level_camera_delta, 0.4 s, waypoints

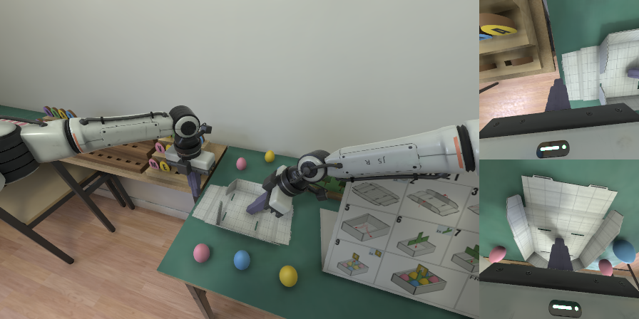R 37 484 335, -49 86 17, -31 1 -95, 0. L -142 468 393, -4 100 2, 95 5 -31, 0. Base. Camera 503, 0 64 77, 100 0 0

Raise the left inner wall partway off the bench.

R502519499498500498500 L507526498500500501500 B500500500
